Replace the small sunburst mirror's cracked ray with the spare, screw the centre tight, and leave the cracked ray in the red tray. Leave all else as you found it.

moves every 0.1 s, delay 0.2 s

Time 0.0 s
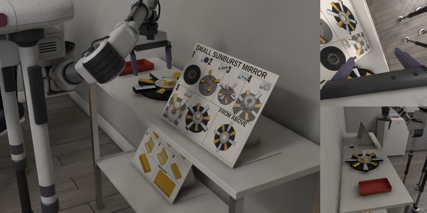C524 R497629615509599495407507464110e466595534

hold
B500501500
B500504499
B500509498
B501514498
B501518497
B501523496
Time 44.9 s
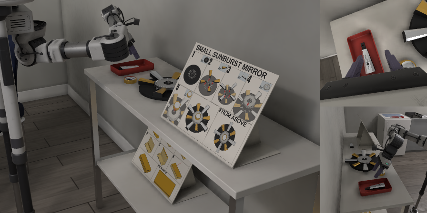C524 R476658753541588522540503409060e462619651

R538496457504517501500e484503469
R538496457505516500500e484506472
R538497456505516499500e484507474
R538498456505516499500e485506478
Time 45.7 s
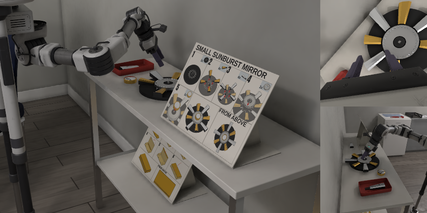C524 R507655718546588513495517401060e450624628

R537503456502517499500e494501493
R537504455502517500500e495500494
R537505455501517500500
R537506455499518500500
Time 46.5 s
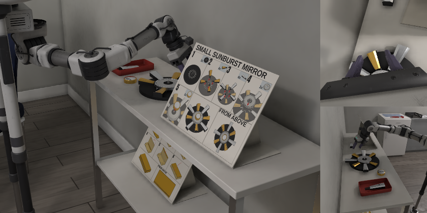C524 R538658682548588493450520416060e447626624

R531507460491518500500e514491521
R529506462490517500500
R528507464489516500500
R527509465488515500500
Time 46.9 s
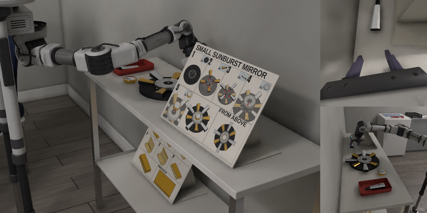C524 R551661665542586473430512430060e452623631

R526510466488514500500
R520512471491510499500
R514513478494506499500
R508509488
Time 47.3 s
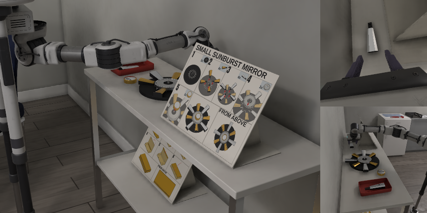C524 R562665651534581452416502445060e459623644

hold
R501500500
hold
hold
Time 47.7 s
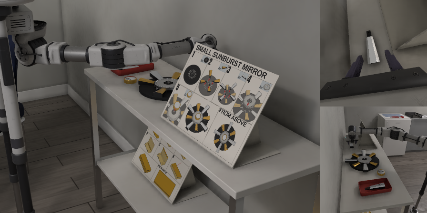C524 R566668645531578446413500450060e462625650

R505506496500500500495
R510512492
R511516490
R509515491
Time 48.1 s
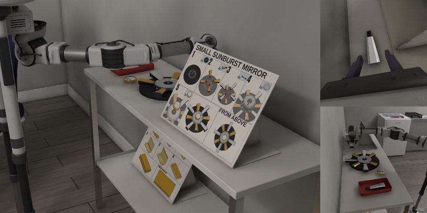C524 R567669644532578446414500450060e462626650

R507514490
R505512491
R503508495
hold
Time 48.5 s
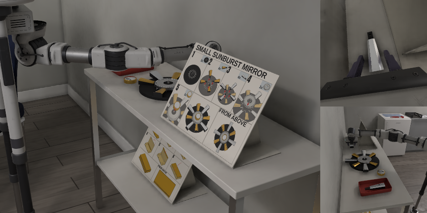C524 R571675640531578446413500450055e464629655

R501500500
R500500500500500500460
R500500500500500500460
R500500500500500500460
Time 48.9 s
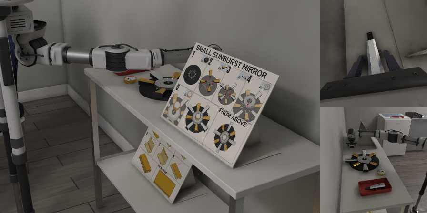C524 R572677639531578446414500450055e464630656

hold
R500500500500500500460
R500500500500500500462
hold
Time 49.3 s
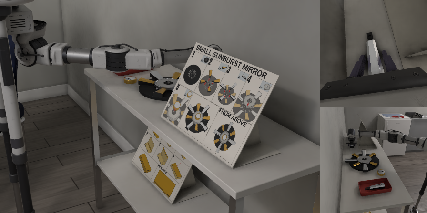C524 R572677639531578446413500450038e464630656

hold
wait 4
R500484501
R499469503
R495459512502496500500e495476487
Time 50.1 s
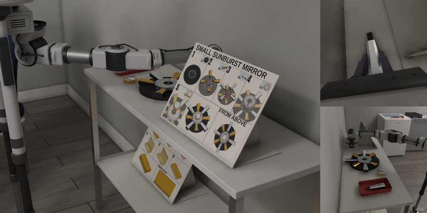C524 R572677639531578446413500450032e464630656

R490462523504491502500
R484473534506487503500
R481485542508484503500
R478492544508483503500
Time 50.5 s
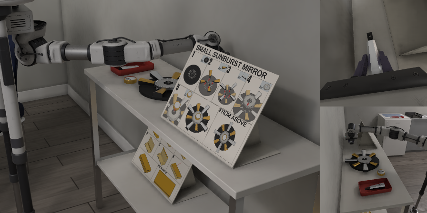C524 R570664643534579449416501445032e462622652

R476492544507482503500e487497475
R474492542506481502500e487497476
R472491540505481501500
R469492536504481501500
